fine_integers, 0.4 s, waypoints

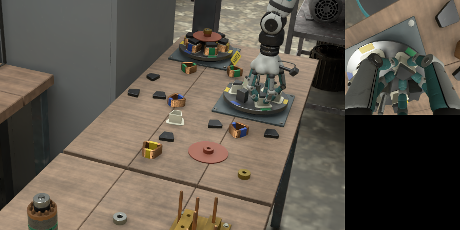R 416 -3 925, -1 1 -100, 98 21 -1, 38, tips 0 -28 146, 28 -9 147, 16 23 147, -15 20 146, -24 -7 147. Base. Camera 219 1644 1707, 26 -84 -47, -94 -32 6
41628,-267,92457,-19659,-24342,50,3753,0,-2758,14630,2750,-861,14691,1569,2276,14689,-1461,2037,14619,-2353,-739,14662,0,0,0

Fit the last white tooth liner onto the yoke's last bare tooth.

42040,84,98168,-19778,-24270,42,5179,0,-3366,14627,3250,-1061,14691,1993,2718,14691,-1910,2664,14627,-3268,-1080,14669,3,1,0
